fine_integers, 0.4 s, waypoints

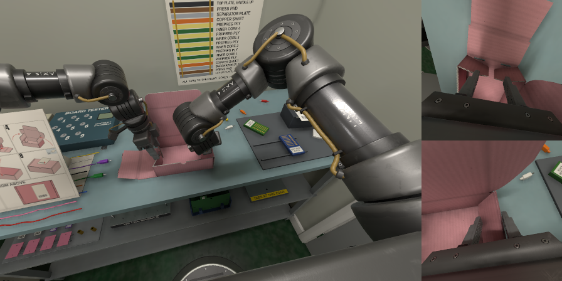R 561 -71 51, 60 -12 -79, 1 -99 16, 44. L 543 122 72, 1 -15 -99, 100 2 1, 54. Base. Head -10 47. Camera 126 -14 538, 67 -12 -73, -17 -98 0
56117,-7118,5111,28311,956,9519,4362,54284,12229,7237,21144,21649,-1503,5353,0,0,0,-1748,8203

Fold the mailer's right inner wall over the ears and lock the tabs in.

56365,-7738,3633,27994,1162,9317,2859,54389,12440,6327,21201,21741,-1473,5429,2,0,1,-1741,8202
